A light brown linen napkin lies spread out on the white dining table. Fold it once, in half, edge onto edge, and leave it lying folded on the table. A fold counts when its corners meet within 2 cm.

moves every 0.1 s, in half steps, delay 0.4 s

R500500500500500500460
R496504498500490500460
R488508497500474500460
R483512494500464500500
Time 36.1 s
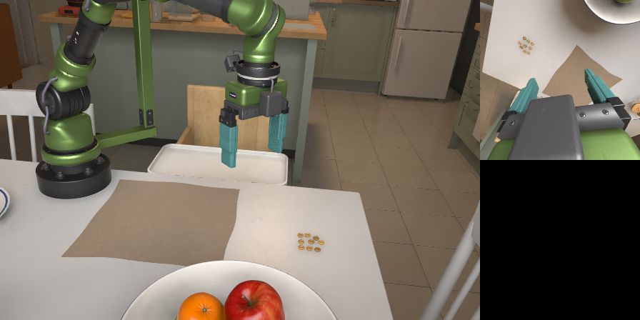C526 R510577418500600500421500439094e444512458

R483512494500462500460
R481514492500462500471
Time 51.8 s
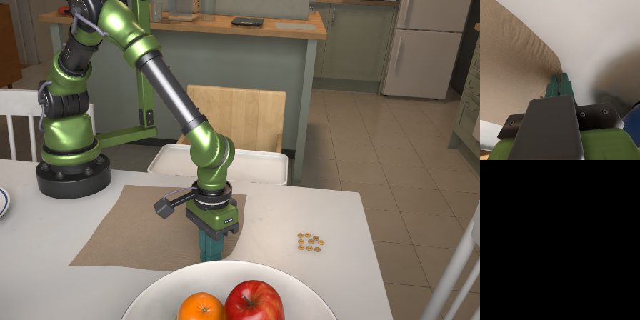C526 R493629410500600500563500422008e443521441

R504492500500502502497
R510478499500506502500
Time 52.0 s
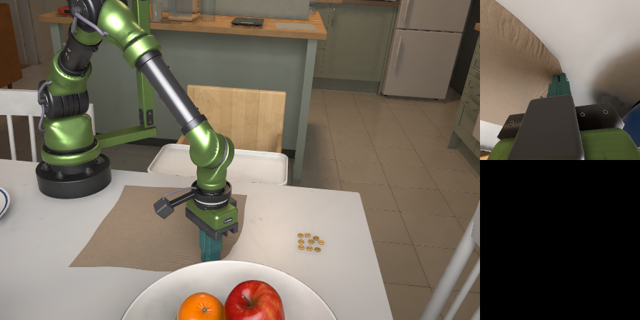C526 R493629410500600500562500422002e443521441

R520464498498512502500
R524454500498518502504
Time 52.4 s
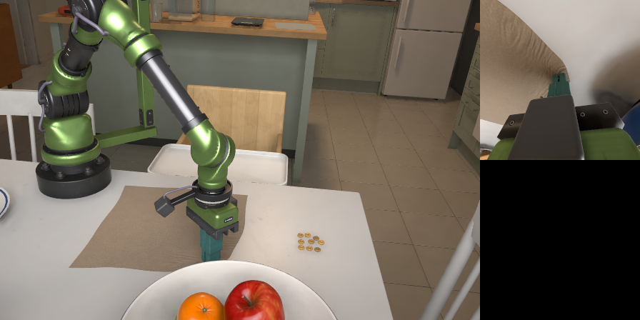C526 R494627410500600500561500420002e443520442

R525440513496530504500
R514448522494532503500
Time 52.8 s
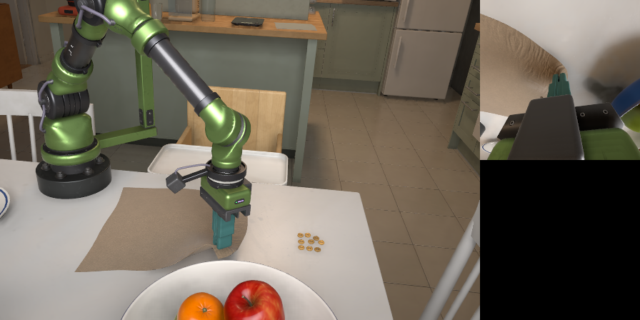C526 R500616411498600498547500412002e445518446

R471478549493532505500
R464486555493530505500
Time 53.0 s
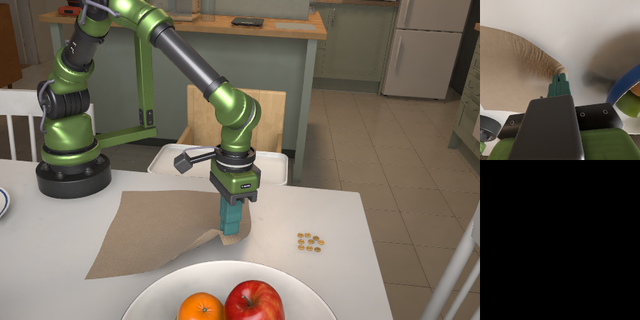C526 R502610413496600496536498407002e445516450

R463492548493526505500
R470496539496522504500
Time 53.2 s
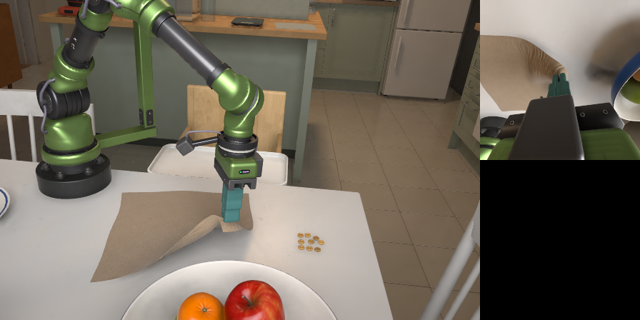C526 R501606417494600494524496403002e444513454

R484498522498512502500
hold
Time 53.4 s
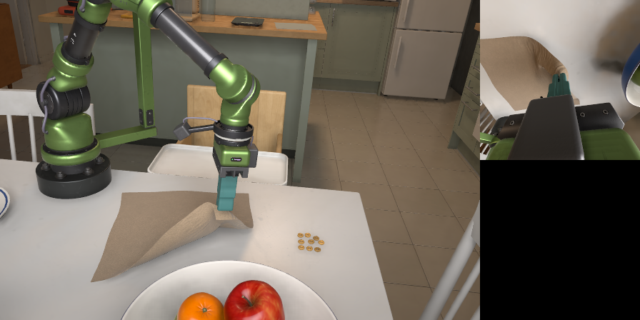C526 R497605423492599493513494401002e441510459

R498500502
hold
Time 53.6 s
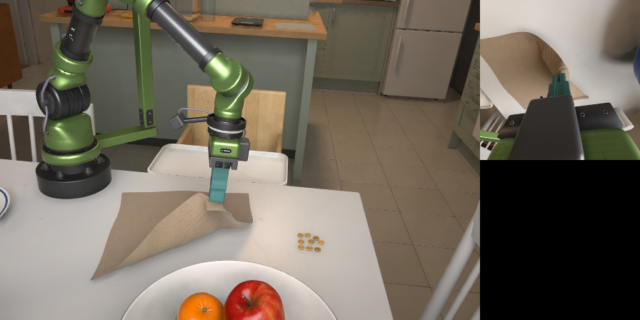C526 R493604427490599491505492400002e439508462

R500500500
hold
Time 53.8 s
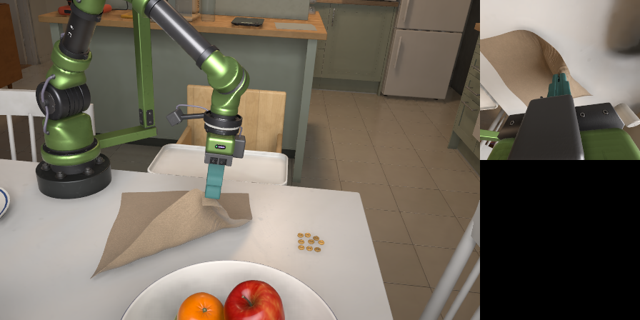C526 R493604428489599491503491400002e439507463

hold
hold
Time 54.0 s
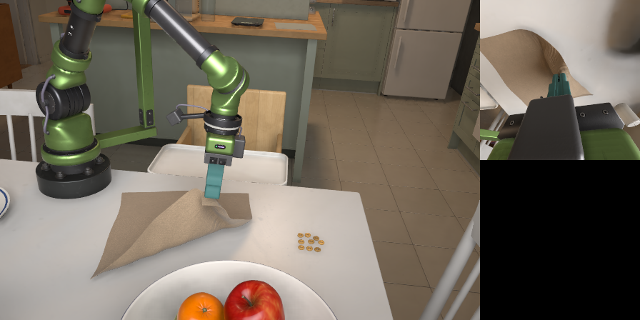C526 R492604428489599491503492400002e439507463

hold
hold
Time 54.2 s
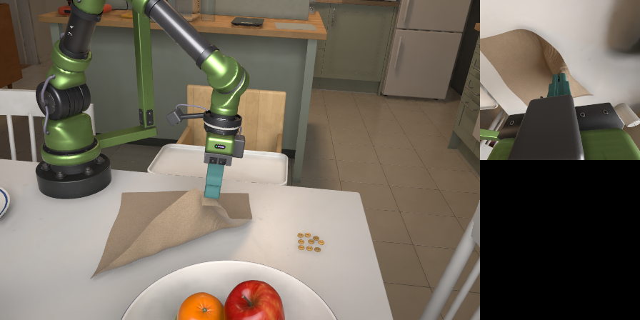C526 R493604428489599491503492400002e439507463

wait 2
R499498508492514499500
R499494514486526501500
R498492518484530500500
R496494520484528500500
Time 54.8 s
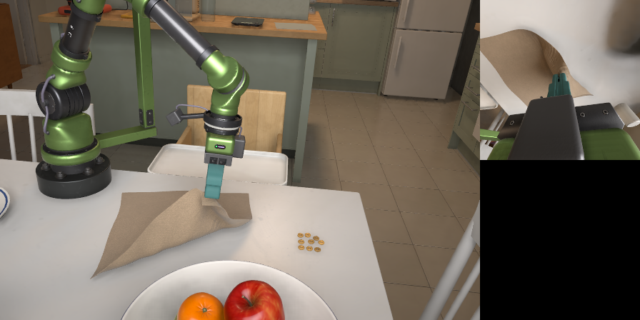C526 R493604428489599491503492400002e439507463

R496494522482528500500
R496494522480530498500
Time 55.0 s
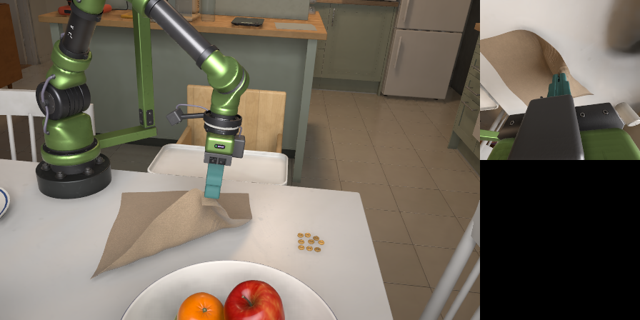C526 R492604429489599488497488401002e438507465

R496494524480530498500
R495494528480528498500
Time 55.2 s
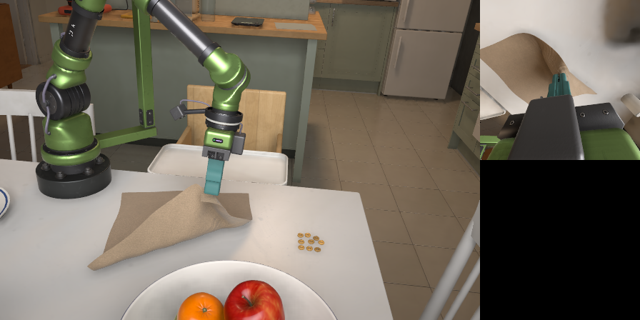C526 R492603431487598484486482403002e438506467

R495494534480526498500
R494492538478524498500
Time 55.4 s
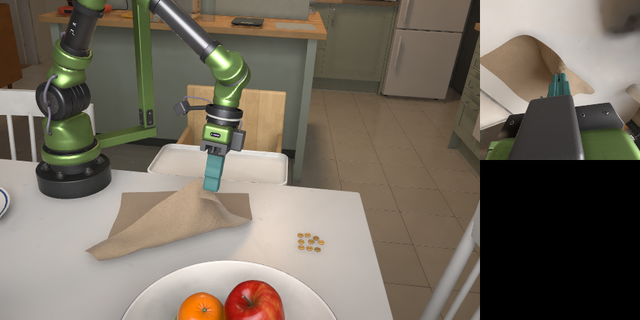C526 R492602434485597479476476406002e438506470

R493492548474524499500
R492494559474520499500
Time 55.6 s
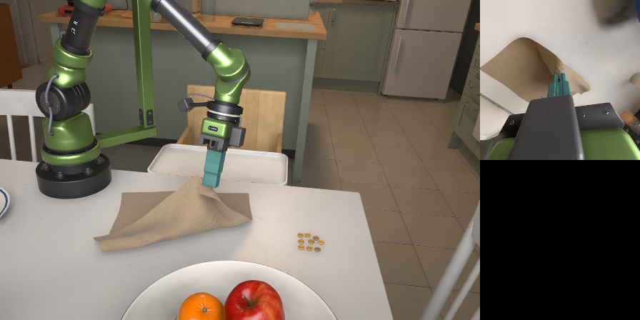C526 R491602436484595473466469411002e438505473

R491496569476512504500
R490498573477504508500
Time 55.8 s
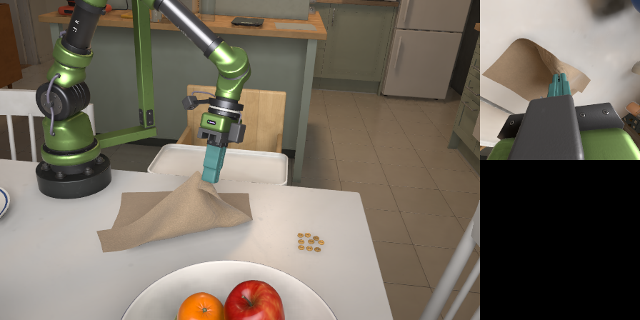C526 R491601440482593468457463417002e438505475

R491498565483500508500e514506520
R493500552487500507500e511506507
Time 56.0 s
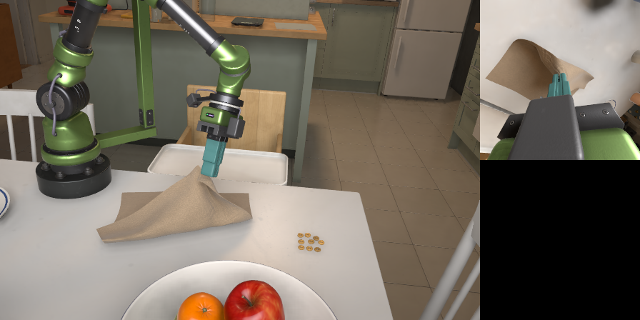C526 R490600446479589460451455425002e439505479

R495500528
hold
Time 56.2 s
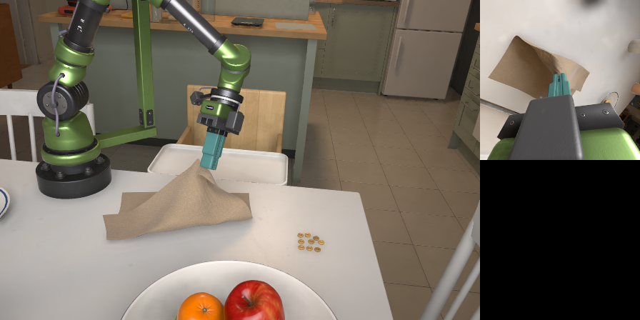C526 R489600453476585453449448431002e440505483

hold
hold
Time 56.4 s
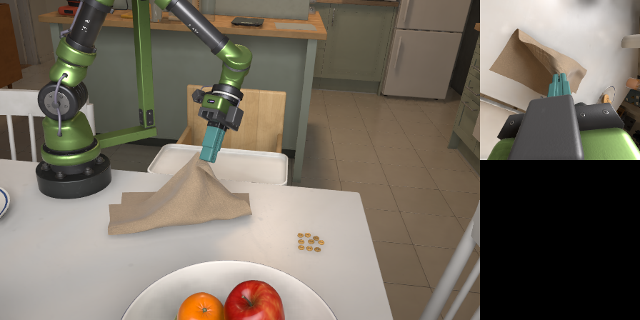C526 R488599460474581448451443434002e441506484

hold
hold
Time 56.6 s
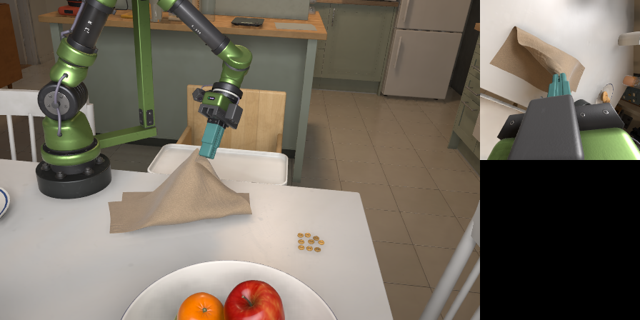C526 R487599462473580446451441436002e442506484

hold
R510502503486504497500
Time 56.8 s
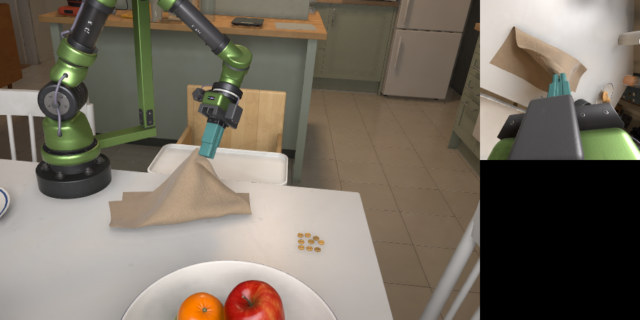C526 R487600462473580447451441436002e442506484

R519504508475510491500e534518505
R523510508471514491500e546528503
R523514506471518493500e554534504
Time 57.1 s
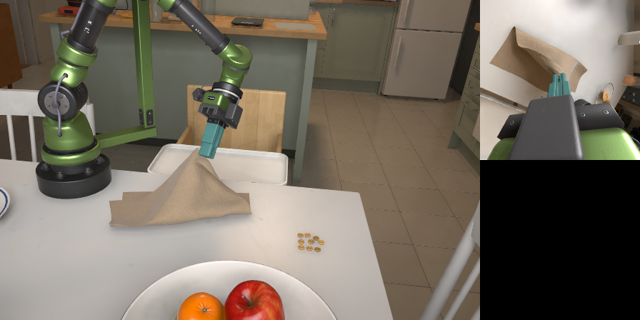C526 R487600462473580447451441436002e442506484

R523520506472518497500e562544506
R524524504474520499500e566552507
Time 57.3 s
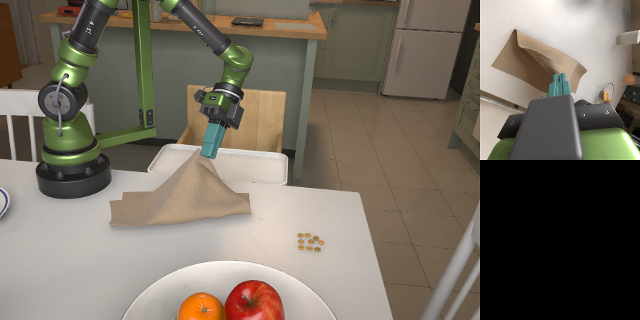C526 R489600463474576441448437443002e445508485

R526528503476522504500e568562505
R524532502477524506500e568570505
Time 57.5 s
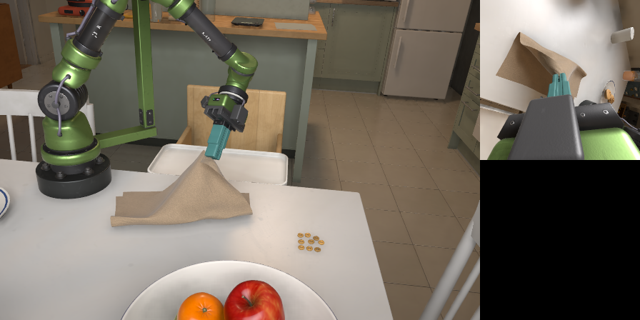C526 R492601464471570435442433453002e451512485

R522534502479522508500e562572504
R520534500483520510500e554572504
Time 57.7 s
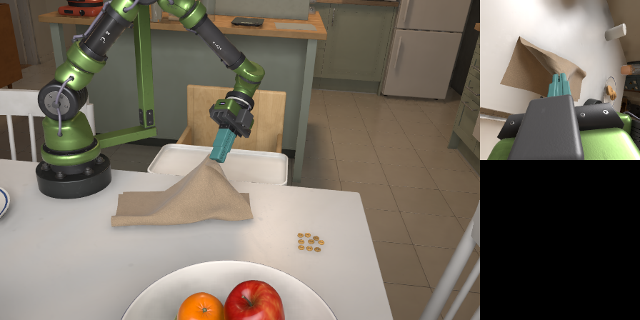C526 R494604464467563430439429465002e457517486

R516530500485518509500e544566502
R512524499487516507500e534558501
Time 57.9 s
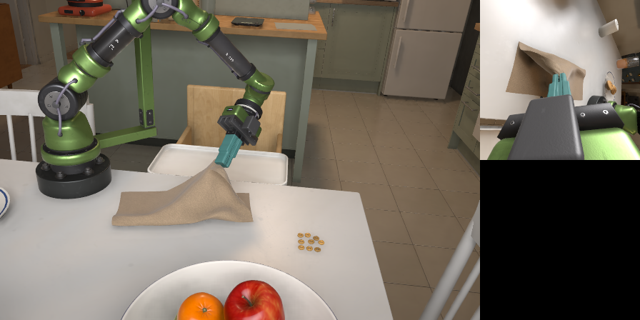C526 R497607464459556428438425477002e465524486

R510520499491512507500e524544504
R508514499493508505500
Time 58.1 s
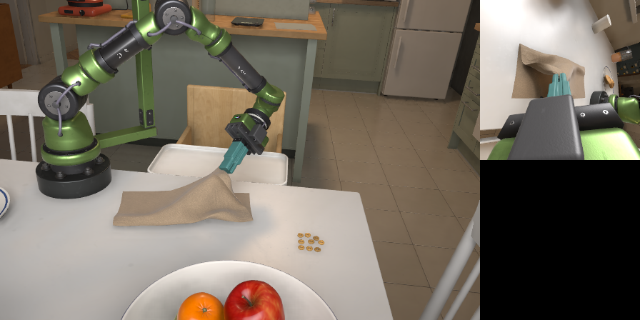C526 R499611465451550428440422486002e471532487

R504508500
hold
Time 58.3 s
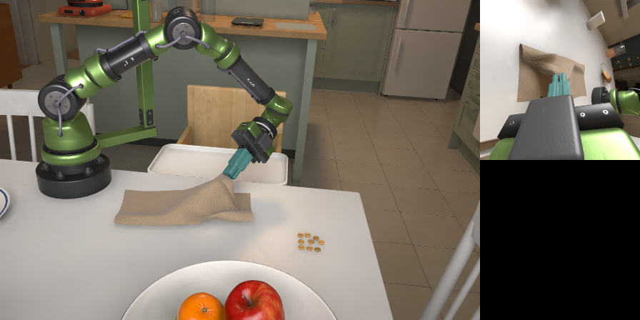C526 R501614465446545429441420494002e474539487

hold
hold
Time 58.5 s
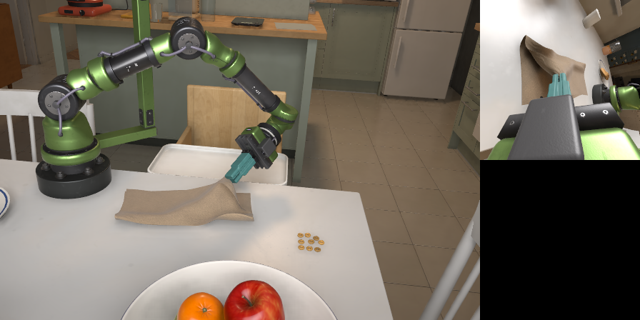C526 R502615464442542430443418498002e476543488

hold
R500500500500500500540
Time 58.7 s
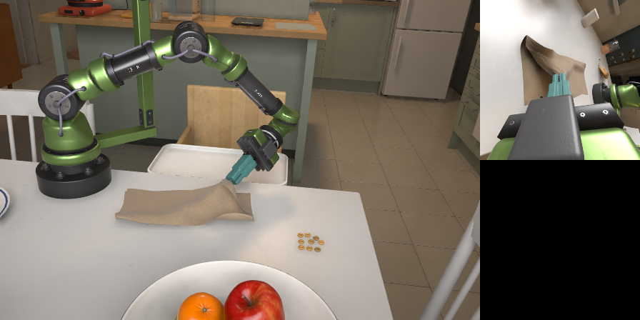C526 R502616465442542430443418499002e477543488

R500500500500500500540
R500500500500500500540
R500500500500500500540
R500500500500500500540
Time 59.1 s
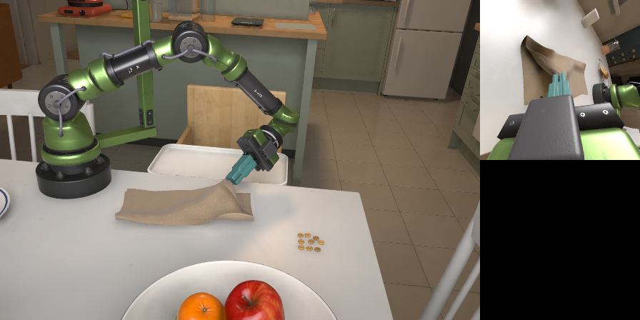C526 R502616465442542430443418498002e477543488

R500500500500500500528
hold
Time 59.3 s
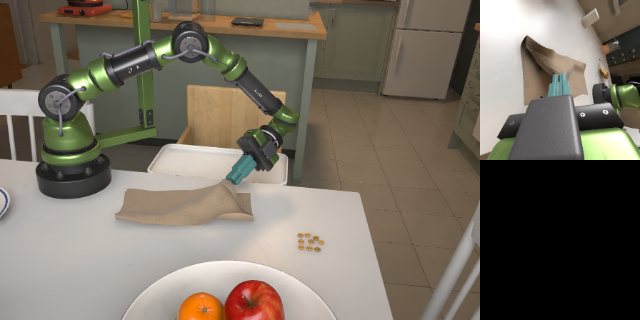C526 R502616465442542430443418498016e477543488

hold
hold
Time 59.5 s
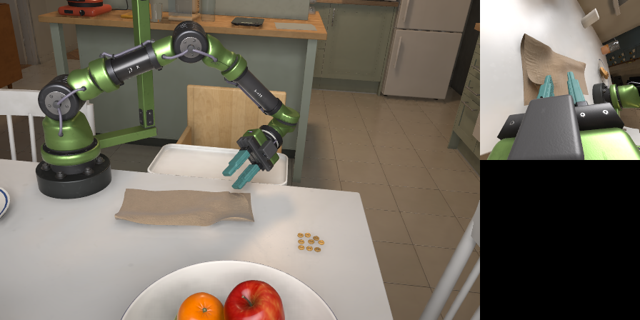C526 R502616464442542430443418498044e477543488

hold
R504480502507500495500
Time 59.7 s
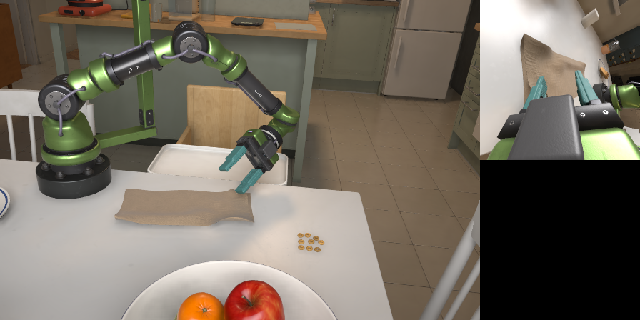C526 R502616464442542430443418498058e477543488

R506462505515500488500
R508456501524498482500
R508462497530496483500
R507466493532496483500
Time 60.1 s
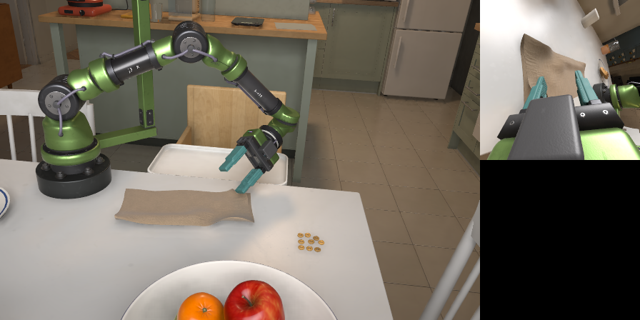C526 R502614465443544431442419497058e476541488

R507472491532496483500
R507476489532494483500
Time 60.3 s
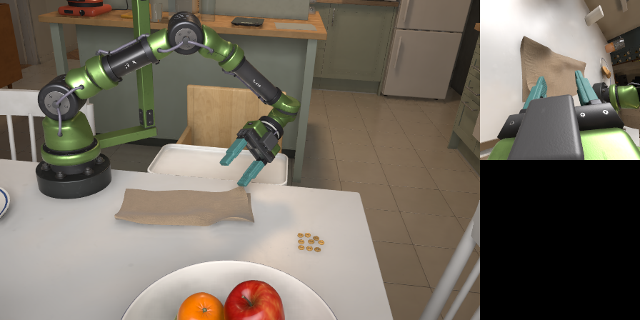C526 R503609465446553434437423490058e472535484

R507480489532492483500
R505482486532492481500
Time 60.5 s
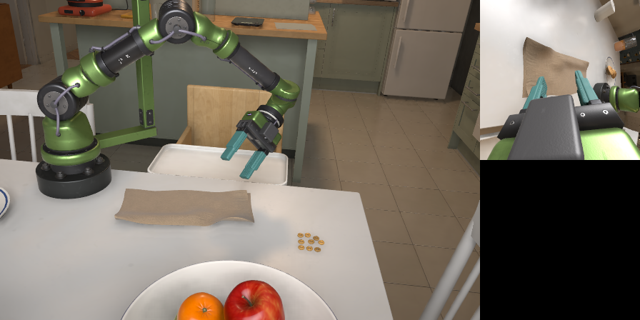C526 R504606464451564440432429480058e468529479

R506484484532490481500e450466455
R506484484530490483500e452470457
